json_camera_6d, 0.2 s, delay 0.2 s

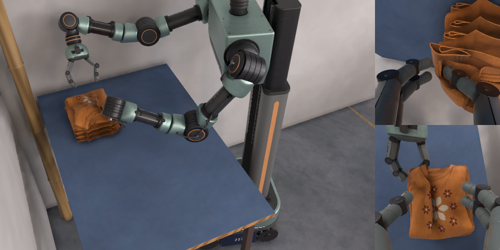R -404 -175 1645, 25 96 14, -91 28 -31, 70, tips 0 -44 145, 12 43 146, -12 43 146. L -296 -65 1690, -16 -2 99, -92 37 -14, 15, tips 0 16 145, 12 -15 147, -12 -15 147. Base. Camera 1201, 0 -73 -68
{"right": {"position": [-0.404, -0.175, 1.645], "rotation": [0.337, 0.047, -0.940, -0.907, 0.285, -0.311], "gripper": 0.070, "thumb": [0.000, -0.044, 0.145], "index": [0.012, 0.043, 0.146], "middle": [-0.012, 0.043, 0.146]}, "left": {"position": [-0.296, -0.065, 1.690], "rotation": [0.361, 0.929, 0.074, -0.919, 0.369, -0.140], "gripper": 0.015, "thumb": [0.000, 0.016, 0.145], "index": [0.012, -0.015, 0.147], "middle": [-0.012, -0.015, 0.147]}, "base": [0.000, 0.000, 0.000]}

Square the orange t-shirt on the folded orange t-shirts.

{"right": {"position": [-0.404, -0.175, 1.645], "rotation": [0.337, 0.047, -0.940, -0.907, 0.285, -0.311], "gripper": 0.070, "thumb": [0.000, -0.044, 0.145], "index": [0.012, 0.043, 0.146], "middle": [-0.012, 0.043, 0.146]}, "left": {"position": [-0.288, -0.056, 1.681], "rotation": [0.361, 0.929, 0.074, -0.919, 0.368, -0.140], "gripper": 0.014, "thumb": [0.000, 0.016, 0.145], "index": [0.012, -0.015, 0.147], "middle": [-0.012, -0.015, 0.146]}, "base": [0.000, 0.000, 0.000]}
